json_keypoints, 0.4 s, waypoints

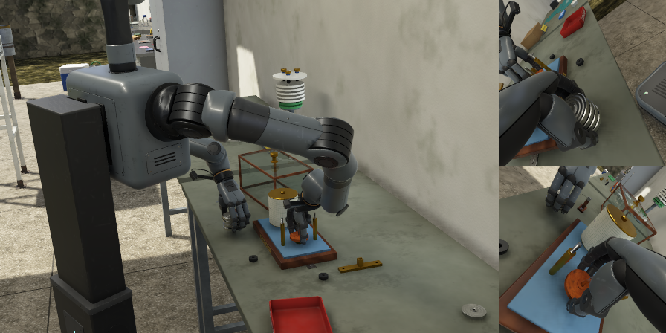R 491 -116 59, 1 2 -100, 41 91 2, 49, tips 17 12 124, 26 77 125, 6 77 125, -13 40 63. L 432 120 39, -1 -3 -100, 20 98 -3, 49, tips 17 -14 123, 26 -78 124, 6 -79 125, -15 -72 121. Base. Camera -629 -1216 837, 61 71 -34, 74 -67 -6
{"right": {"points": [490.1, -118.3, 178.7, 477.2, -147.5, 58.0, 505.5, -84.7, 59.5], "thumb": [16.6, 11.7, 123.5], "index": [26.2, 76.7, 124.8], "middle": [5.6, 77.3, 124.5], "ring": [-13.2, 40.0, 62.8]}, "left": {"points": [432.9, 123.1, 159.1, 438.5, 153.6, 38.2, 425.0, 86.3, 40.0], "thumb": [17.0, -13.5, 123.4], "index": [26.4, -78.5, 124.4], "middle": [5.6, -78.8, 124.6], "ring": [-14.8, -72.0, 121.1]}, "base": [0.0, 0.0, 0.000]}

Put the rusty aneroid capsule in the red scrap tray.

{"right": {"points": [487.5, -120.1, 235.2, 477.6, -142.6, 114.7, 499.9, -93.1, 115.8], "thumb": [17.6, 24.3, 122.7], "index": [25.3, 68.8, 123.8], "middle": [5.6, 71.5, 123.4], "ring": [-13.2, 41.0, 57.9]}, "left": {"points": [432.7, 123.3, 160.0, 437.1, 146.4, 39.2, 426.1, 93.6, 40.8], "thumb": [18.6, -27.3, 121.6], "index": [25.5, -70.1, 123.3], "middle": [5.6, -73.6, 123.6], "ring": [-15.0, -72.0, 121.1]}}
